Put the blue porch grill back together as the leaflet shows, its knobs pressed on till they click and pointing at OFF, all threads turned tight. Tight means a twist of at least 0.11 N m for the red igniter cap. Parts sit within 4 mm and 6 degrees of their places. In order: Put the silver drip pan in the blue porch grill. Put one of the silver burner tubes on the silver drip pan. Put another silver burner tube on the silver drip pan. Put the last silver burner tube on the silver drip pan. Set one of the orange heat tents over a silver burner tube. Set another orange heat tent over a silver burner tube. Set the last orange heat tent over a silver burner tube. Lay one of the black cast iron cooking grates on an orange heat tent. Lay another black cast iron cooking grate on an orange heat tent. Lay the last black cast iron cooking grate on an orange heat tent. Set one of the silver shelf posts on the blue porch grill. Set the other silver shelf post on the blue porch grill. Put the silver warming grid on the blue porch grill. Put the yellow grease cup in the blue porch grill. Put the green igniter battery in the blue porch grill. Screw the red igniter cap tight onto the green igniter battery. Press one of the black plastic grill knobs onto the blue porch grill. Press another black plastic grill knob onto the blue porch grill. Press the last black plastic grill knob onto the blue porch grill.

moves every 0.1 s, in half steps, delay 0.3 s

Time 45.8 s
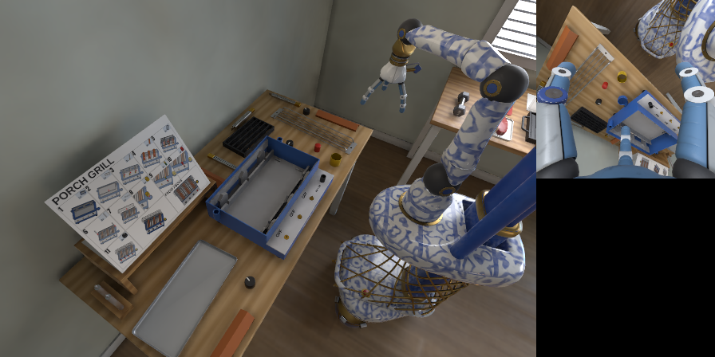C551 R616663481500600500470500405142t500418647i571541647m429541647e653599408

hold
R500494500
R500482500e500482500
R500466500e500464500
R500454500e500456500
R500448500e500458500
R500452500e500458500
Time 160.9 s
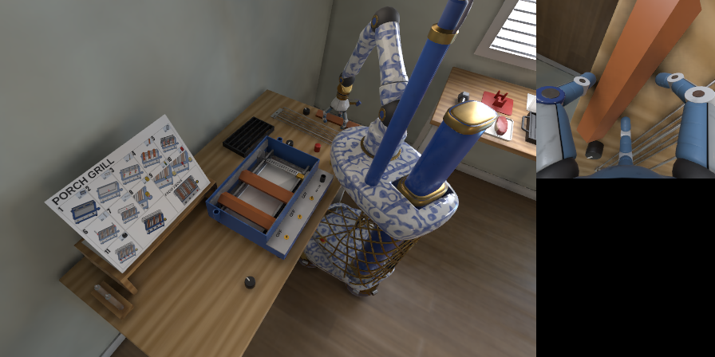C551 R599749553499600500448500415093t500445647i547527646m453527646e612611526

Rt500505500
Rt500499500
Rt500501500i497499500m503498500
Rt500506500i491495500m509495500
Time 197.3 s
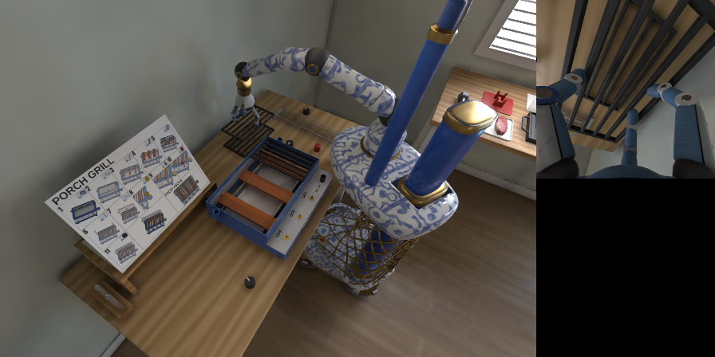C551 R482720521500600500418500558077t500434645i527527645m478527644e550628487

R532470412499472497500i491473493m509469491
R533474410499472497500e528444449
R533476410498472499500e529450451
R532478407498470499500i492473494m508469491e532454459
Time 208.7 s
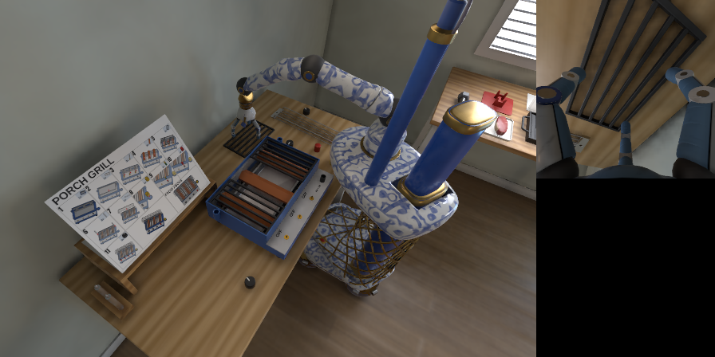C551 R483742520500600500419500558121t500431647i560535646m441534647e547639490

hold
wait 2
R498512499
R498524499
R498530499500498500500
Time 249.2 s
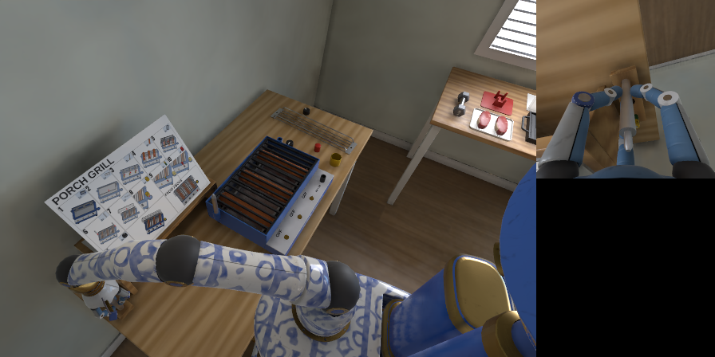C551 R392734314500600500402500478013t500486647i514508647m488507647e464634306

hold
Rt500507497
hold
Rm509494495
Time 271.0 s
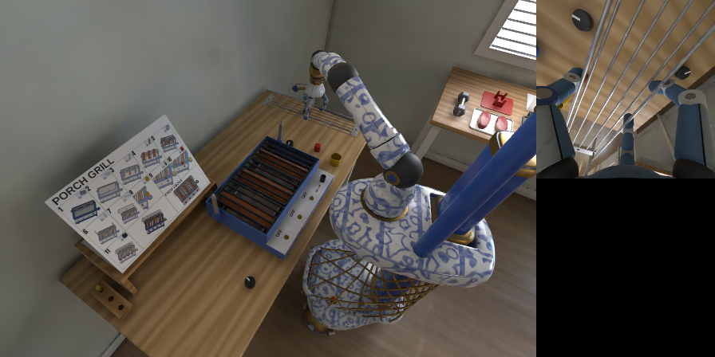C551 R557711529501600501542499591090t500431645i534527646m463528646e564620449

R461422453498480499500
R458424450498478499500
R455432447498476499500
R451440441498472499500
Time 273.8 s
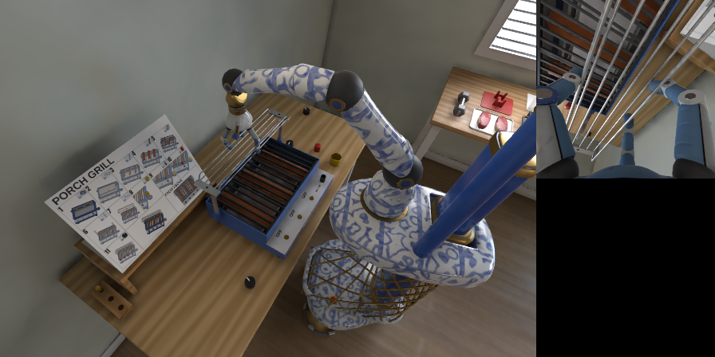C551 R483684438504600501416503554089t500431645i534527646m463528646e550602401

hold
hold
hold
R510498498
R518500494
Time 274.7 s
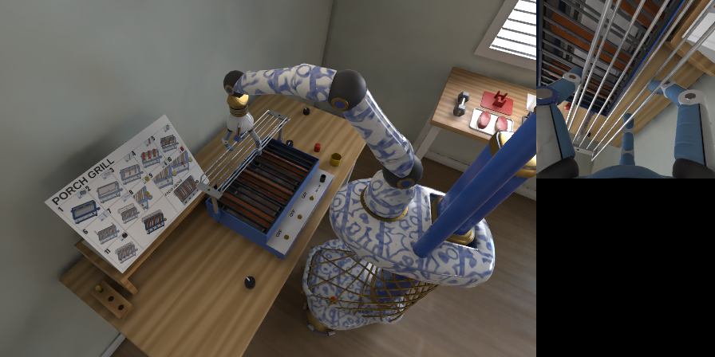C551 R485684436504600501415503553089t500431645i534527646m463528646e552600400

R500508500
R500508500
R500508500
R500508500
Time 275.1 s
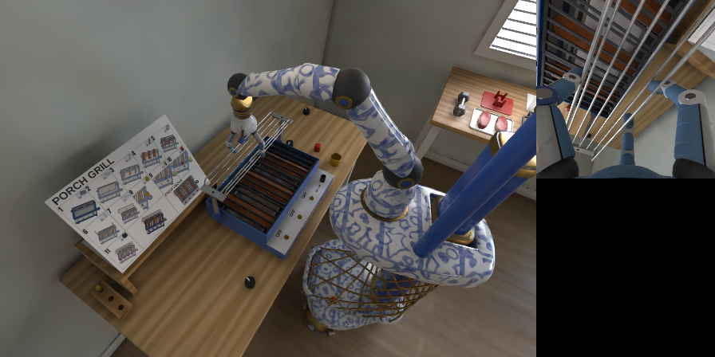C551 R487686436504600500415503552089t500431645i534527646m463528646e553599399

R500506500
R500504500
hold
hold
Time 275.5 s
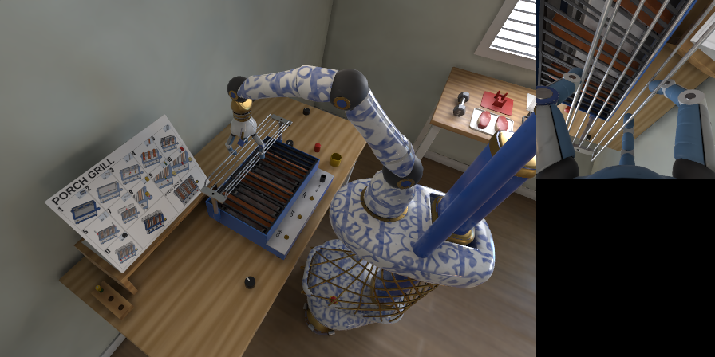C551 R487689436504600500415503553089t500431645i534527646m463528646e552600399

hold
R501500498
R501506498
R501508498
R500506500
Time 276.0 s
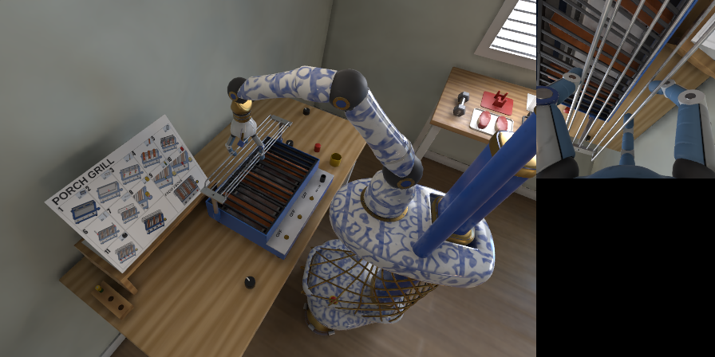C551 R487689436504600500415503553089t500431645i534527646m463528646e552600399

hold
hold
hold
R502504501500500500500t500516502i496494500m504494500
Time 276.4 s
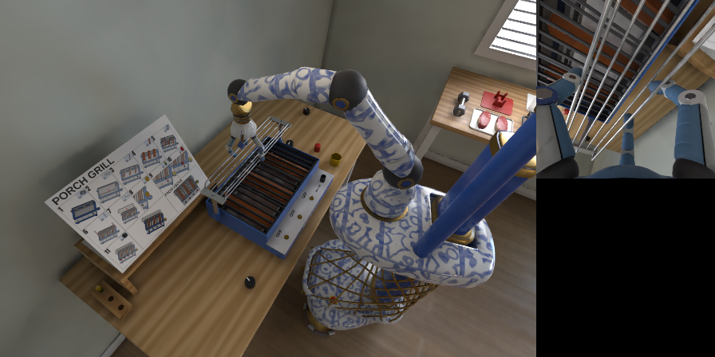C551 R487691435504600500415503552089t500431645i533527646m463528646e552600400

Rt500507503i509502503m492501502
R500504500t500497502i524510502m478509501
Rt500493501i529512500m473508500
Rt500493499i527510497m476509497
Ri514503498m488503498
Rt500499500i505499499m497500499
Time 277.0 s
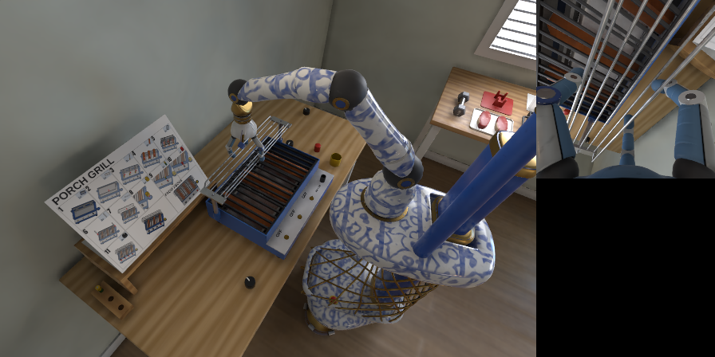C551 R487691435504600500415503552109t500430647i547533649m450533648e552600400

Ri500498500
hold
hold
hold
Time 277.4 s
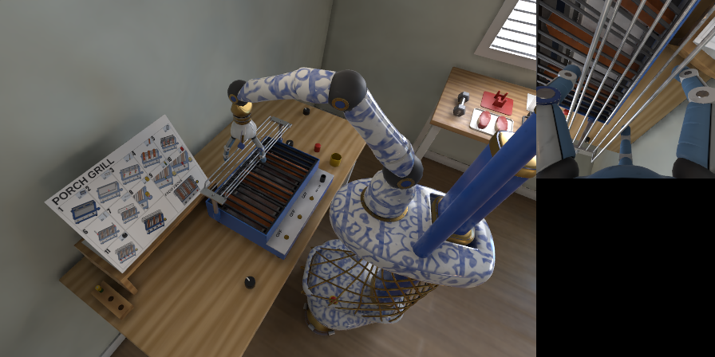C551 R487691435504600500415503553136t500424646i566539646m434538646e552600400

R500498500
hold
hold
hold
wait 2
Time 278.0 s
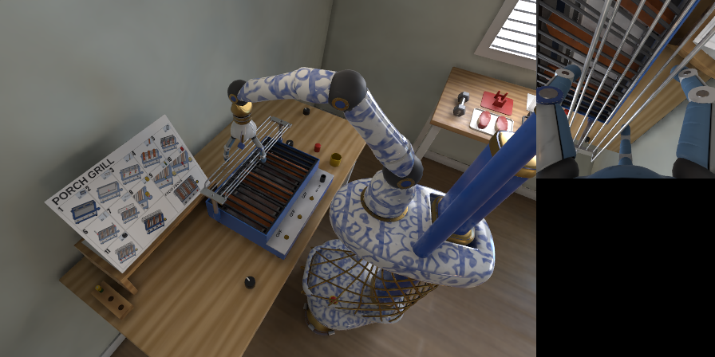C551 R487691435504600500415503552134t500425647i565538646m435537646e552600400

hold
R500466500t500505500i495497500m506497500
R509436504500506500500t500511500i490494500m511494500
R548436520497532501500t500511500i490494500m511494500e539468495
R588456539496558500500t500508500i490494500m511494500
R610478548494572500500t500505500i489494500m511494500
R620492550494580500500t500504500i489494500m511494500
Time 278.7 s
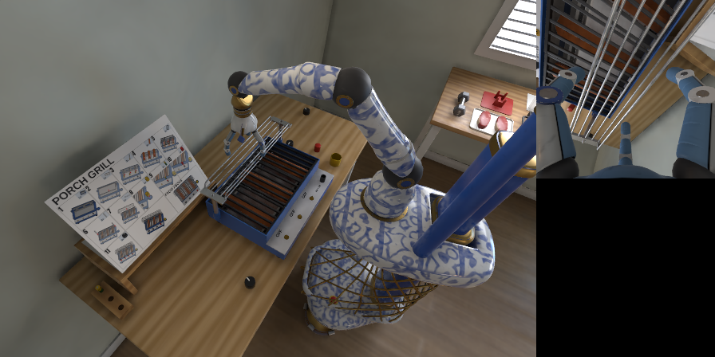C551 R491682437503600499421503561114t500434647i557533647m444532646e557596399

R624498551492582499500t500506499i490494500m511494500
R622498551493580497500t500508499i490494500m509495500
R614498549493574495500t500509500i496497500m504497500
R600498541493566495500t500509500i496497500m503498500
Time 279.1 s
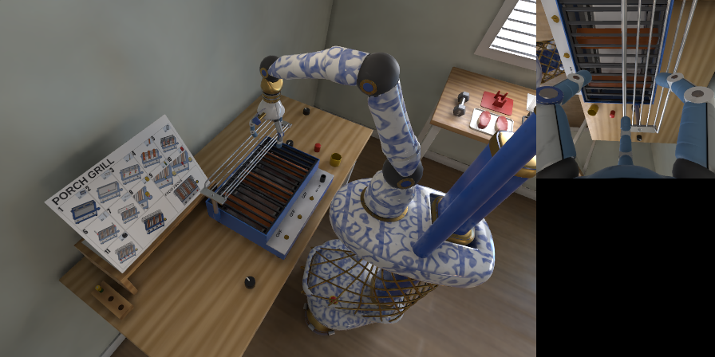C551 R516679448500600493466507594091t500441647i545526647m457525646e571588400

R576498531493550495500t500509500
R556500526495538496500t500505500
R562508528496542494500t500505500
R583518535494554493500t500506500i491495499m509495499
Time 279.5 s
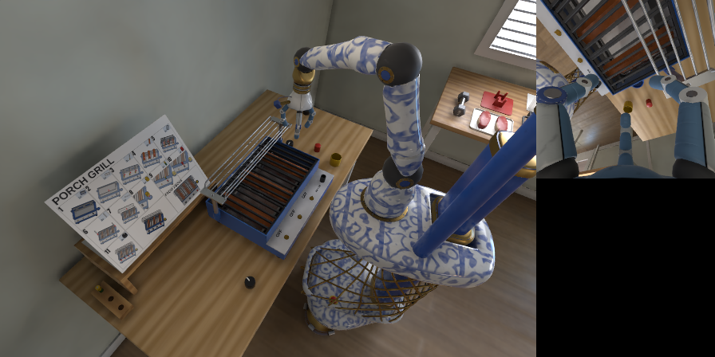C551 R537678457498599488514513598075t500452646i539522647m462522646e580584402

R595540542492562492500t500502500i499500500m501500500
R599562543490564492500
R590582539490558492500
R581596534493552491500m498501500e445540564
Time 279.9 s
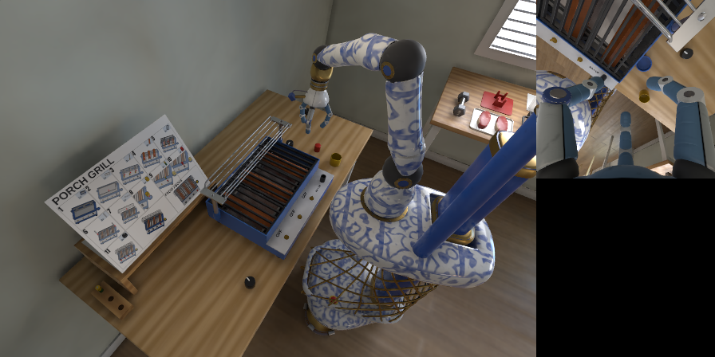C551 R554683464496599484551516585064t500458646i534519646m467519646e581584406

R573602533495548491500e446550573
R571604532495546491500
R574606531495546491500
R570602529495544491500
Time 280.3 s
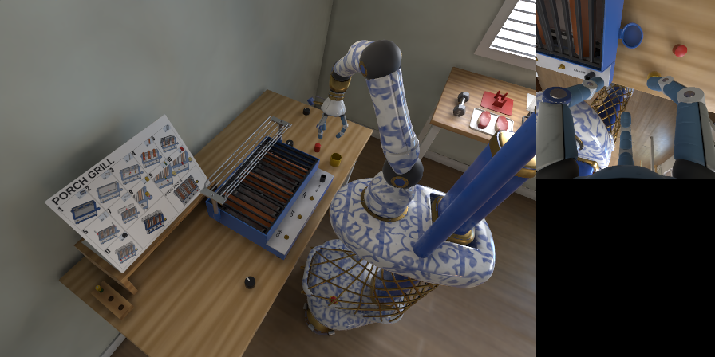C551 R571703472495598479581517556069t500457646i537521647m463522646e570593420

R555584523496536494500
R541564517497526497500
R524538510499516497500
R511518505
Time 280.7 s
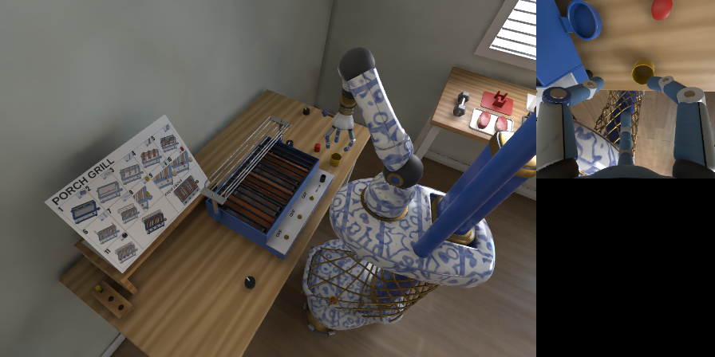C551 R585722478493597476595514529069t500457646i537521647m463522646e566604436

R504506502
hold
hold
hold
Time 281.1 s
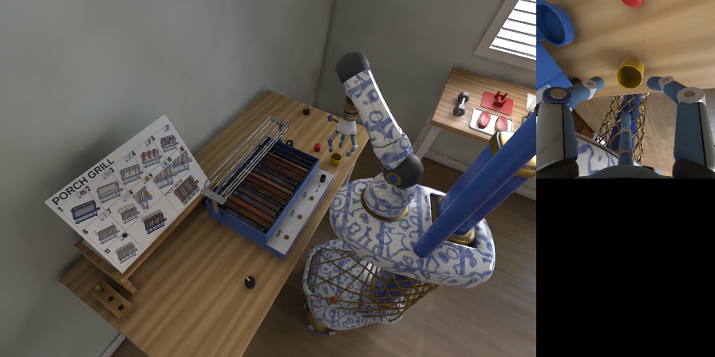C551 R589730480492597475597513520069t500457646i537521647m463522646e567612445

hold
R494514500500502500500
R488532502
R490540502
R498542499
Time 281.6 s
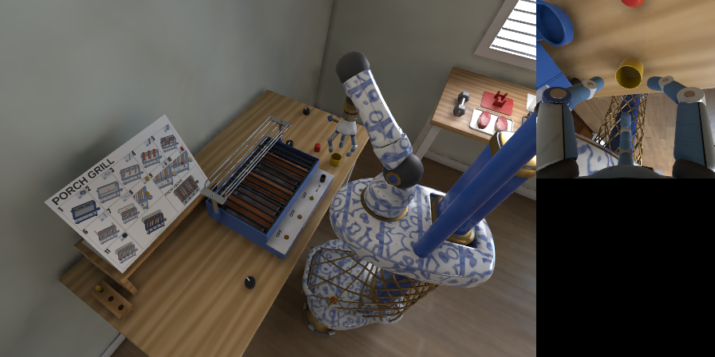C551 R589731480492597476597513519069t500457646i537521647m463522646e567612445

R501542498
R500538500
R500524500
hold
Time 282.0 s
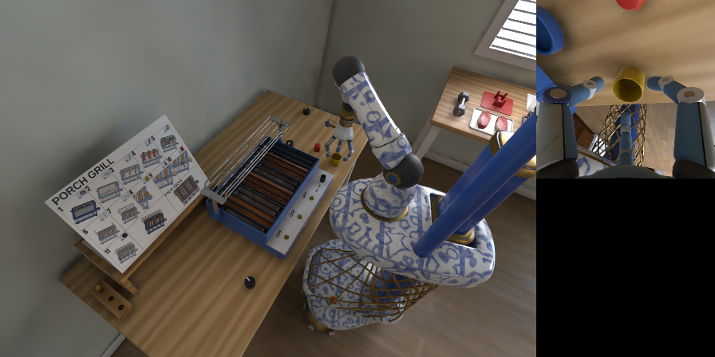C551 R588740480492597475597513519069t500457646i537521647m463522646e566618449

R500500500
Rt500502500i498499500m502499500
Rt500505500i496497500m504497500
hold
Rt500505500i496497500m504497500
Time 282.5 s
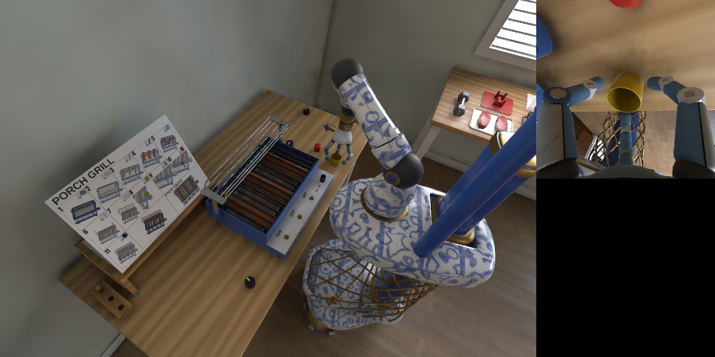C551 R588743480492597476597513519069t500457646i537521647m463522646e566620451

Rt500505500i496498500m504498500
Rt500505500i495498500m504498500
Rt500505500i496498500m504498500
Rt500505500i496498500m504498500
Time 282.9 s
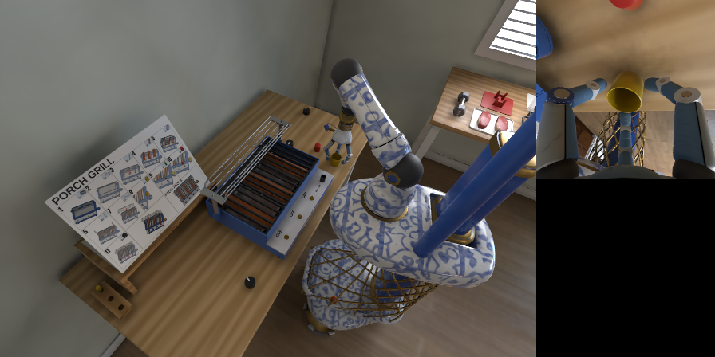C551 R588743480492597476597513519059t500463646i533519647m467519646e566620451

Rt500505500i496497500m504498500
Rt500499500i500499500m504498500
Rt500502499i497498499m502499499
Rt500507498i492495497m507496498
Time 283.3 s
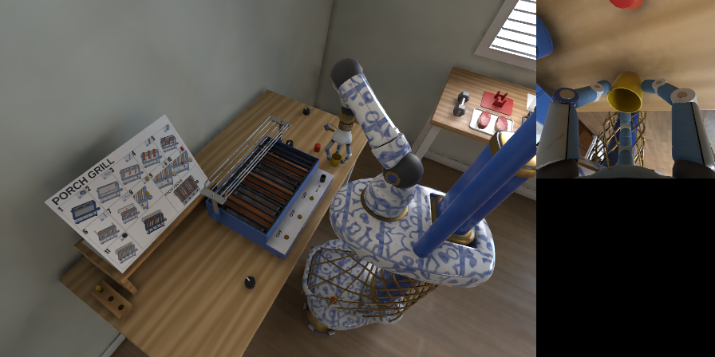C551 R588743480492597476597513519048t500469647i528517647m472516647e566620451

Rt500512497i486492495m511493496
Rt500512496i485492494m513492495
hold
hold
R498466499i487491495
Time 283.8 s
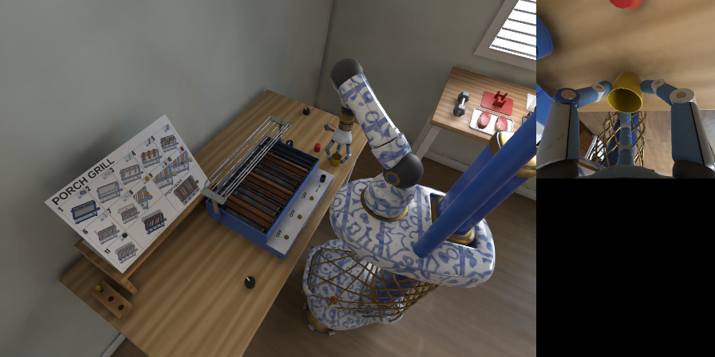C551 R588743480492597476597513519046t500470646i527516646m473516646e566620451

R492432499500502500500
R463412491500508500500
R433408483500512500500e478446424
R413408479498516499500e474448416
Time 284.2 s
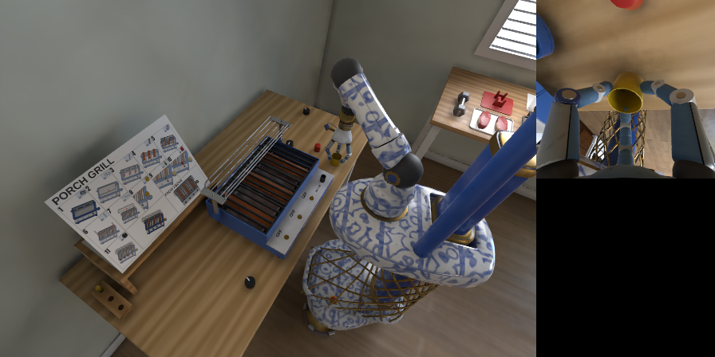C551 R587738480492597476597513519045t500470646i527516646m474515646e566615447

R403412477498518499500
R403414479500518500500
R405418478500518500500
R415430480497516501500
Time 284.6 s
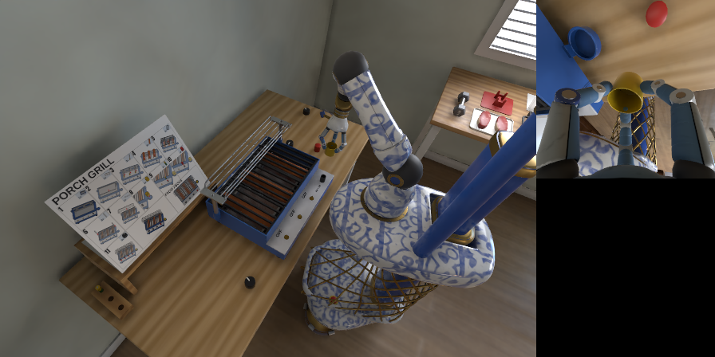C551 R572719476490597477599513509045t500470646i527516646m474515646e562603430

R433448485497514501500
R460484492
R482520497
R494546500500502500500
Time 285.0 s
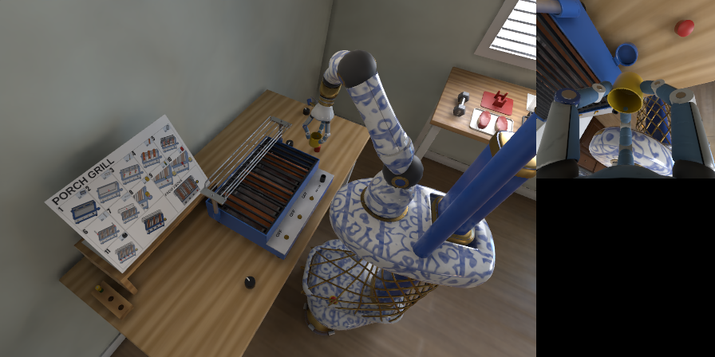C551 R553703472487597478599513497045t500470646i527516646m474515646e562597417

R500562500
R502576501
R501584503
R500578500
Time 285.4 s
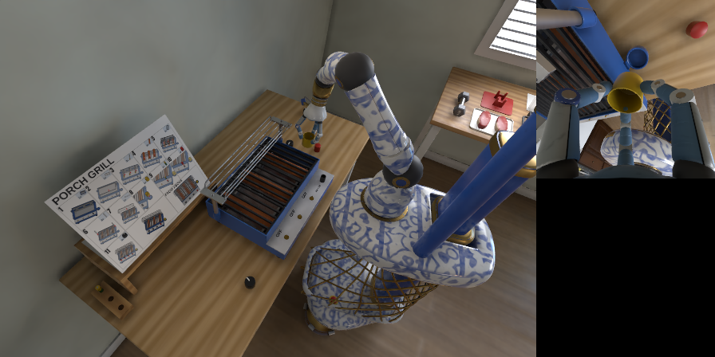C551 R549706471487597478599512494045t500470646i527516646m474515646e559599418

R501562498
R501538498
R502520501
R500506500
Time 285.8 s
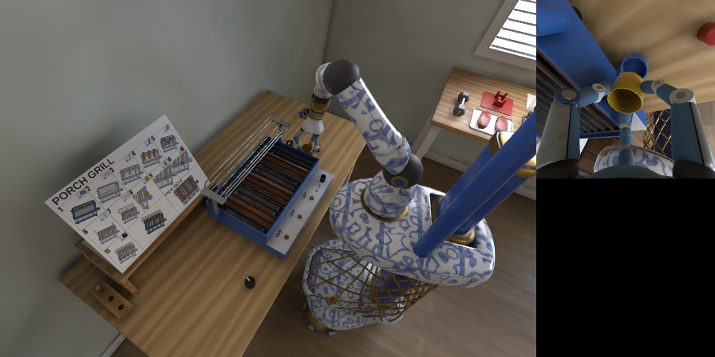C551 R550725471487597478599512494045t500470646i527516646m474515646e553609426

hold
hold
Ri487490495
hold
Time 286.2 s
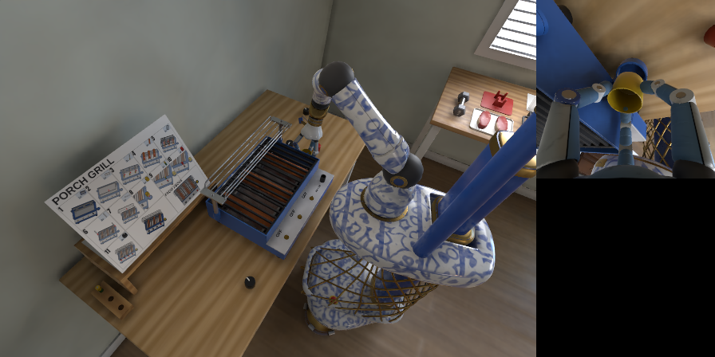C551 R550729471486597478599512494045t500470646i527516646m474515646e552610428

hold
R497512501499496497500
R494526504499494493500e477530503
R494534504
R498534499
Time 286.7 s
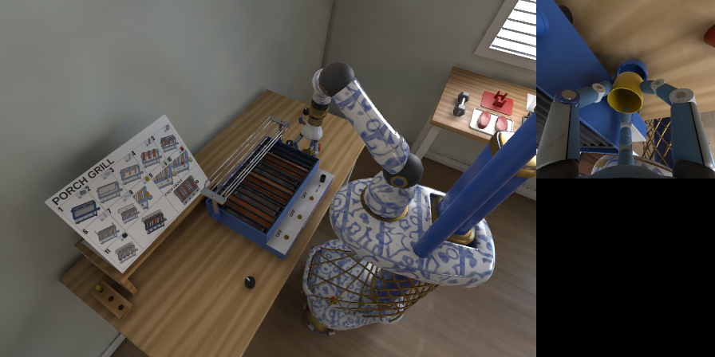C551 R550729471487597479599512494045t500470646i527516646m474515646e552611428

R502528501
R500522500
R498512499
hold
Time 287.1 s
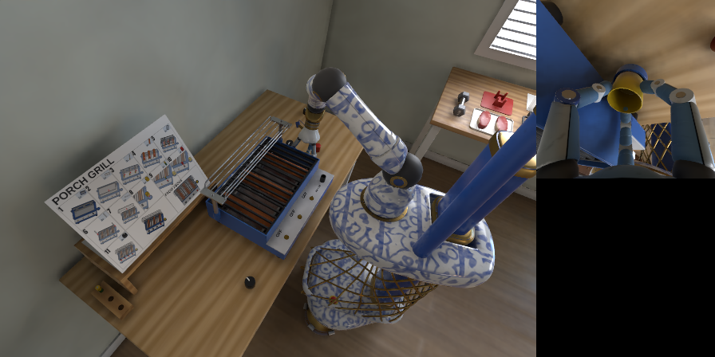C551 R549736471490597477600509496045t500470646i527516646m474515646e549617430

hold
R500502500t500505499i493495498m506496498
Rt500500501i499500500m501500500
Rt500499500i501500500m499500500
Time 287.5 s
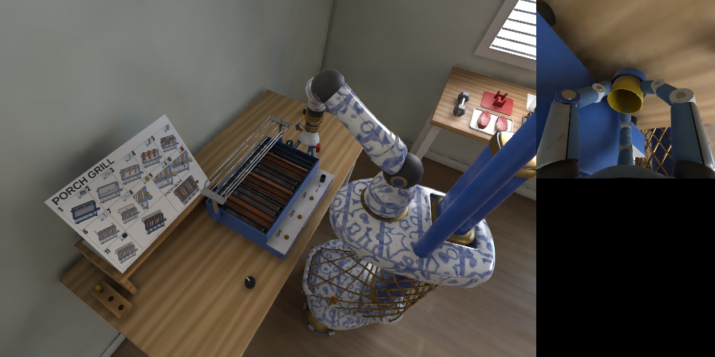C551 R549738471490597478599509496045t500470646i527516646m474515646e548618431

Rt500499500i502501500m499501500
Rt500498499i502501500m499501500
Rt500497500i503501500m498501500
Rt500494500i506503500m495503500
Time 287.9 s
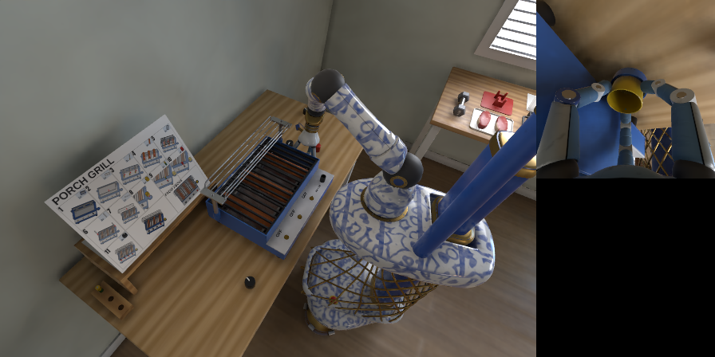C551 R549739471490597478599509496049t500468647i528517646m472517646e548618431

Ri508504500
Rt500496500
Ri502501500
hold
Ri498499500
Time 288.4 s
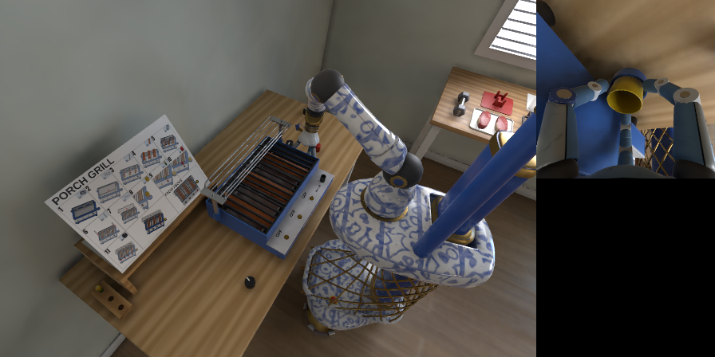C551 R549739471490597478599509496059t500463646i533519646m468519646e548618431

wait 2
R500470500t500505500i496498500m504497500
R500434500t500511500i492495500m509494500
R500404500t500512500i491494500m510494500
R499386497t500504499i495497499m505497499
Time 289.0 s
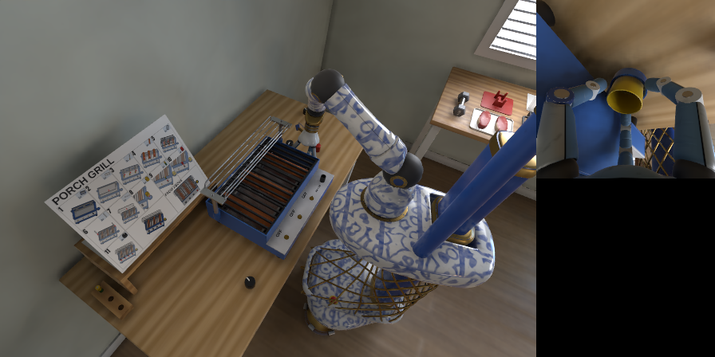C551 R549739471490597478599509496062t500461646i534520646m466520646e548618431

R496382488499496497500t500518493i477487490m523487489
R488388471499490497500t500502500i498499500m502499500e531442437
R471420438500480500500t500499501i500500501m500500501e526450426
R456456404500468500500t500493504i508504505m491505505e526456422
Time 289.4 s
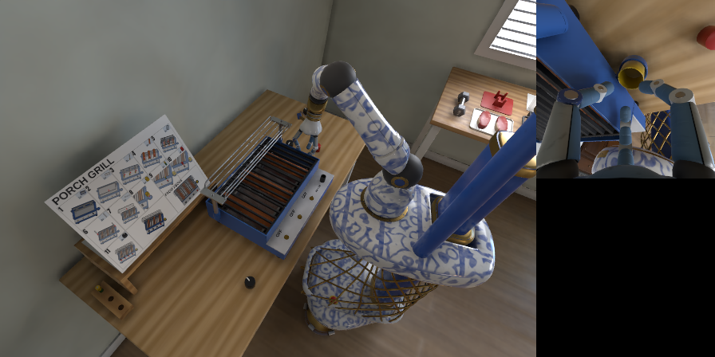C551 R549716471490597478599510497040t500472646i525514645m476514646e556603420

R447474387498462499500
R446478385498462499500
R447480387498462499500
R450484391498464499500
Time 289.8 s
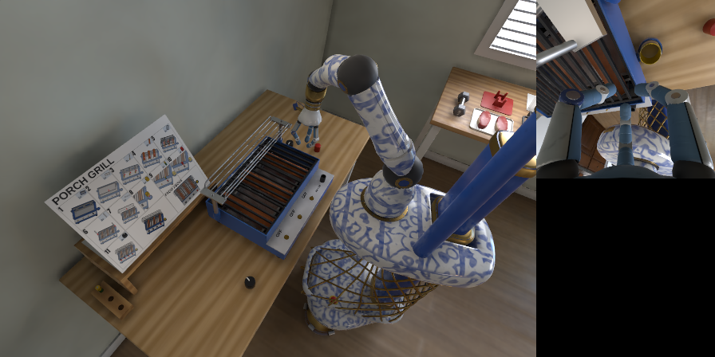C551 R543702459493597478599509511032t500475646i521512645m480511645e560595407

R460494410498470499500
R470502436498478499500
R483504467
hold
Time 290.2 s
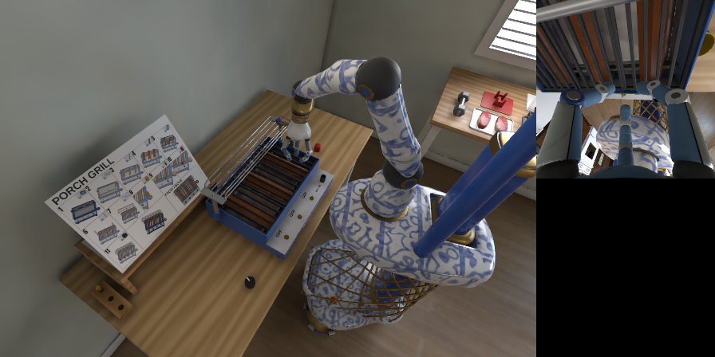C551 R531698431501597477591509540036t500474647i523513647m477513647e568588392

R500500500497500501500
hold
hold
hold
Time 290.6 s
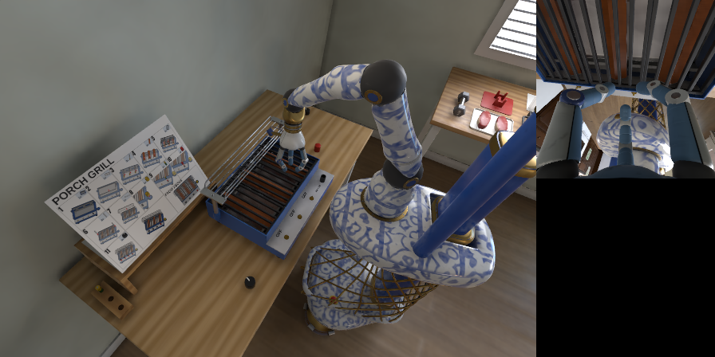C551 R528698425503597477588508547036t500474647i523513647m477513647e568588390

B503506502
B507516506
B512528511
B516539515
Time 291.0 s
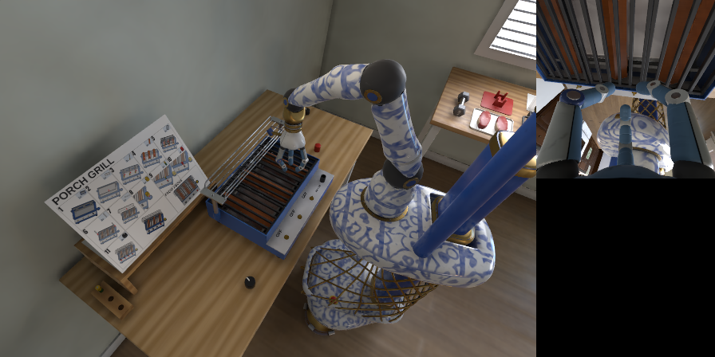C551 R529698425503597476588509547036t500474647i523513647m477513647e567588390

B519548518
B521554520
B523558521
B524559522
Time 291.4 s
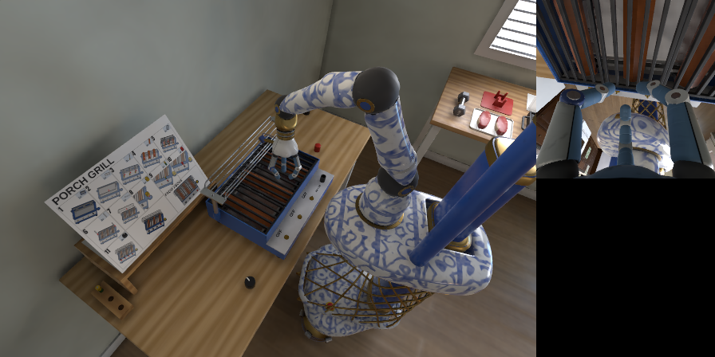C551 R518698411504597476586509550036t500474647i523513647m477513647e556588374

B523558522
B522555521
B519549518
B516540515
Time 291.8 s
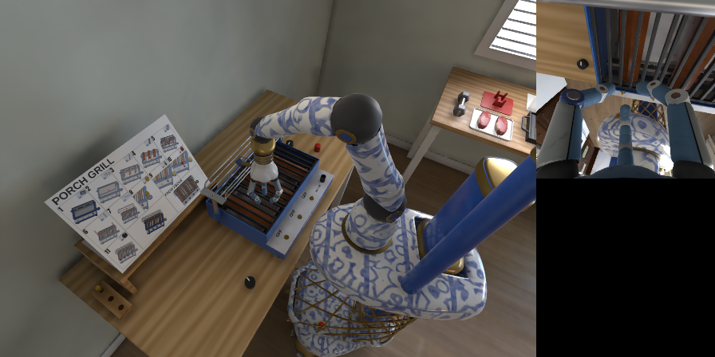C551 R500699382505597476583509555036t500474647i523513647m477513647e541588348

B513530512
B508519508
B504509503
B506507503
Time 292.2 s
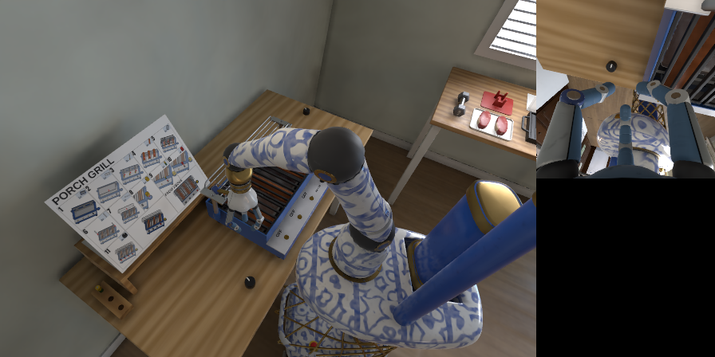C551 R488699361507597477580509559036t500474647i523513647m477513647e532588332

B513514506
B523524511
B531533515
B536539518
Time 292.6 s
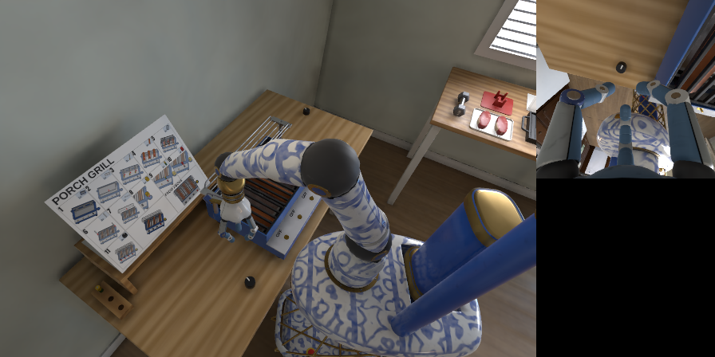C551 R485698354507597477579509561036t500474647i523513647m477513647e529588326

B537542518
B537541518
B535538517
B529531514
